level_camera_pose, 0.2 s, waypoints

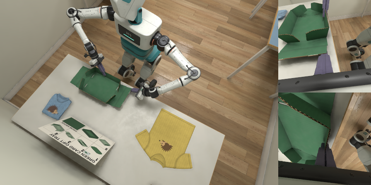R -273 1162 628, 34 82 -45, 46 28 85, 2. L -42 1160 476, -67 65 35, 47 0 88, 0. Base. Camera 1196, 2 93 36, 100 -3 0
R432791407534582455546528585002 L489790369433565535547500588000 B500500500

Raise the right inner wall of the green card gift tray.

R432791407533584456545527585000 L488786370
